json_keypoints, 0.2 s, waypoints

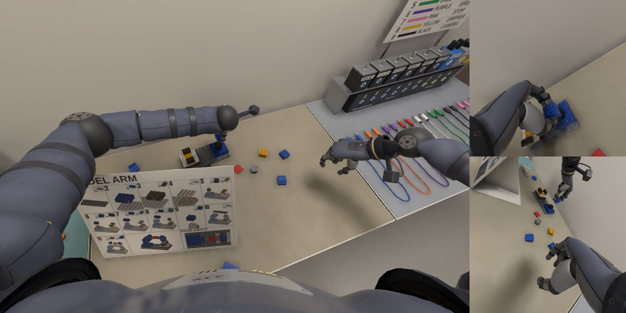R 446 -310 128, 0 0 -100, 48 88 0, 26, tips 15 18 124, 15 75 125, 6 44 74, -10 40 66, -21 39 60. L 586 72 110, -1 0 -100, -89 -46 0, 26, tips 15 -25 124, 24 -66 125, 6 -66 125, -10 -43 56, -22 -42 51. Base. Head 2 57. Camera 120 2 690, 54 2 -84, 3 -100 0
{"right": {"points": [445.3, -310.7, 247.8, 434.9, -330.6, 127.7, 456.9, -290.3, 127.9], "thumb": [14.7, 18.2, 124.4], "index": [15.4, 74.6, 125.3], "middle": [6.5, 43.7, 74.2], "ring": [-9.7, 40.4, 66.0], "little": [-21.0, 38.7, 59.7]}, "left": {"points": [586.4, 71.8, 230.2, 565.3, 61.6, 110.3, 606.3, 82.6, 110.2], "thumb": [15.0, -25.3, 124.2], "index": [23.5, -66.3, 125.0], "middle": [6.0, -66.3, 125.2], "ring": [-10.2, -43.0, 55.6], "little": [-21.9, -41.6, 50.7]}, "base": [0.0, 0.0, 0.000], "head": [0.029, 0.999]}

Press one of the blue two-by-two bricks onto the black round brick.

{"right": {"points": [445.4, -310.8, 247.8, 434.8, -331.0, 127.7, 457.0, -290.3, 127.9], "thumb": [14.8, 18.1, 124.4], "index": [15.5, 74.4, 125.3], "middle": [6.5, 43.9, 73.3], "ring": [-9.7, 40.4, 65.3], "little": [-20.8, 38.6, 59.8]}, "left": {"points": [589.8, 79.8, 202.8, 575.1, 72.4, 82.8, 604.3, 86.6, 82.7], "thumb": [17.4, -48.4, 117.2], "index": [22.5, -55.4, 121.7], "middle": [5.3, -54.9, 120.8], "ring": [-10.6, -42.5, 56.1], "little": [-20.8, -39.8, 52.3]}, "head": [0.026, 1.000]}
